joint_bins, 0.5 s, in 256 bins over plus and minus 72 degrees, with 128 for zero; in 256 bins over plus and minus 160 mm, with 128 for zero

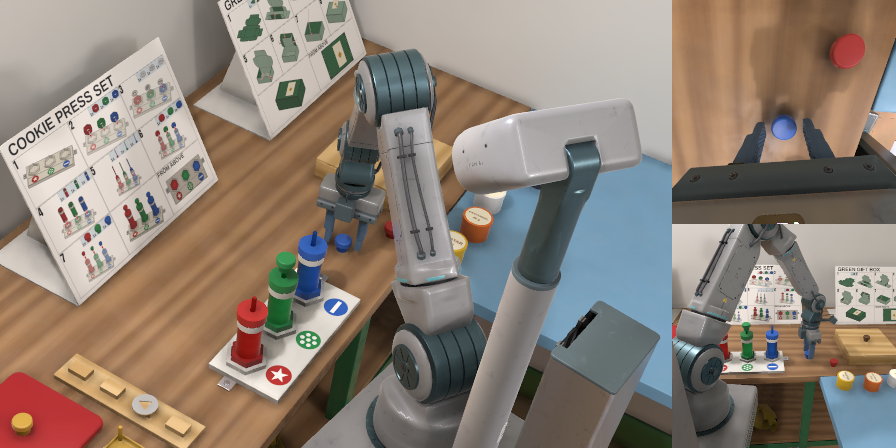R joints 25 36 -18 112 18 34 17, 426 -297 27, 0 -1 -100, -95 -31 0, 47. Torso joints 531. Base. Camera -344 1019 1367, 39 -65 -65, -78 -61 13

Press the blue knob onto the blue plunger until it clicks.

128 129 128 128 128 127 128 40 128 128 128 128
